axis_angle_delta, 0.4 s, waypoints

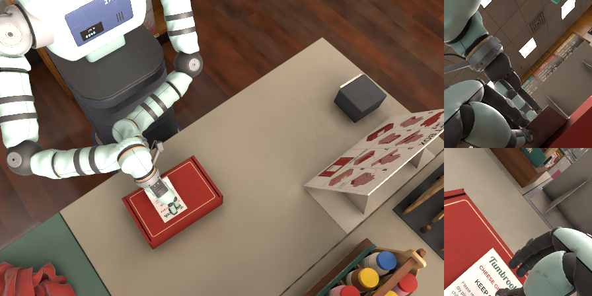R 571 -138 112, -2 0 -100, 100 7 -2, 26, tips 13 20 105, 18 59 105, 3 58 105. L 501 -133 100, 87 -6 -49, -49 3 -87, 0, tips 13 -34 104, 18 -42 105, 3 -43 105. Base. Camera 915 -234 1123, -34 28 -90, 62 78 1

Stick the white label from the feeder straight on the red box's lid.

right position: -0.2 0.0 -2.2; rotation: 0.28 -0.48 0.83 0.3; gripper: 2.6; thumb: 0.0 0.0 0.0; index: 0.0 0.0 0.0
left position: 0.0 0.0 -0.5; rotation: 0.38 0.91 0.16 0.2; thumb: 0.1 -1.0 -0.4; index: -0.1 0.7 -0.3; middle: 0.0 0.3 -0.2
base: 0.0 0.0 0.0
